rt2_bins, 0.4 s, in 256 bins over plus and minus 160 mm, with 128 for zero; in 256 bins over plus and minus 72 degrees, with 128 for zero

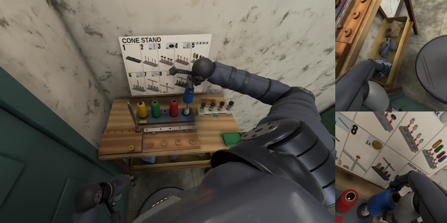R 462 -399 215, 0 0 -100, 79 -61 0, 38, tips 15 20 124, 24 74 125, 6 73 125, -10 43 56, -22 42 51. L 267 96 -22, -13 25 -96, -34 90 28, 96, tips 15 12 123, 21 -106 124, 4 -106 125, -13 -107 122, -28 -104 102. Base. Head -33 52. Camera 113 -41 662, 52 -33 -79, -54 -84 0

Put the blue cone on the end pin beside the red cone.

0 128 126 126 128 128 127 191 128 128 128 128 128 128 128 128 128 128 128 128 128 128 128 128 128 128 128 128 128 0 128 128 128 128 128 128 128 128 128 128 128 128 128 128 128 128 128 128 128 128
